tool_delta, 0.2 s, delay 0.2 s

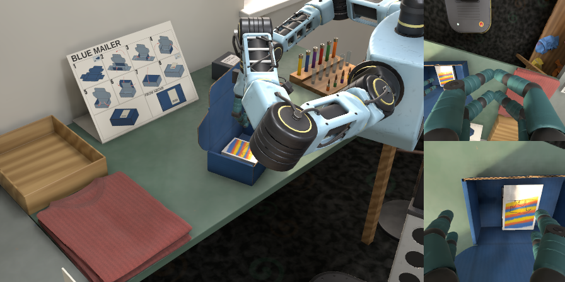R 154 881 1381, -3 100 1, -51 0 -86, 112, tips 19 -66 131, 19 65 131, -19 65 131, -19 -66 131. L 92 677 1035, 0 100 0, -51 0 -86, 0, tips 19 6 130, 19 -7 131, -19 -7 130, -19 6 130. Base. Camera 1807, 0 58 82, 100 0 0

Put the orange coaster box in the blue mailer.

R505369490501497505500i500500500m500500500r500500500 L500499499500500500500t500497499i500503499m500503499r500496499
